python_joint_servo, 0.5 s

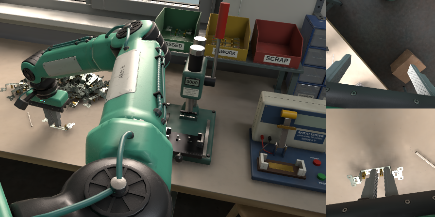R joints 98 37 -124 67 97 -63 80, 744 -381 25, 12 -14 -98, 77 63 0, 13. L joints 125 9 -98 74 -57 97 -116, 578 -28 415, 0 0 -100, 0 100 0, 110. Torso joints 535. Camera -126 -151 631, 68 -51 -53, -56 -83 7
right.servo_j([1.706, 0.644, -2.162, 1.177, 1.691, -1.107, 1.401])
right.gripper.move(0.013)
left.servo_j([2.176, 0.165, -1.716, 1.296, -0.989, 1.696, -2.017])
left.gripper.move(0.110)
torso.move(0.535)

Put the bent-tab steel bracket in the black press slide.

right.servo_j([1.706, 0.644, -2.163, 1.179, 1.689, -1.105, 1.404])
right.gripper.move(0.000)
